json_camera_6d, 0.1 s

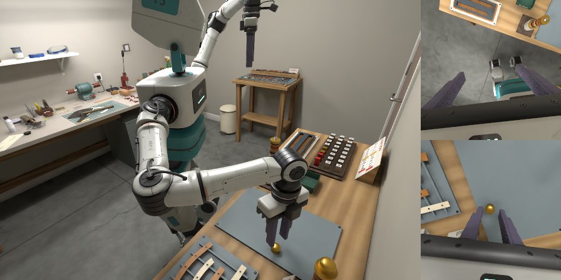R 191 279 609, 5 87 50, 89 -27 37, 38. L 174 -345 930, 5 87 49, -22 49 -85, 128. Base. Camera 604, -5 -87 -49
{"right": {"position": [0.191, 0.279, 0.609], "rotation": [-0.452, -0.424, 0.785, 0.890, -0.265, 0.370], "gripper": 0.038}, "left": {"position": [0.174, -0.345, 0.930], "rotation": [0.975, 0.060, -0.215, -0.216, 0.486, -0.847], "gripper": 0.128}, "base": [0.000, 0.000, 0.000]}

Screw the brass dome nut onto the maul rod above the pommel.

{"right": {"position": [0.191, 0.284, 0.609], "rotation": [-0.455, -0.417, 0.787, 0.889, -0.266, 0.373], "gripper": 0.038}, "left": {"position": [0.174, -0.345, 0.930], "rotation": [0.975, 0.060, -0.214, -0.216, 0.487, -0.846], "gripper": 0.128}, "base": [0.000, 0.000, 0.000]}
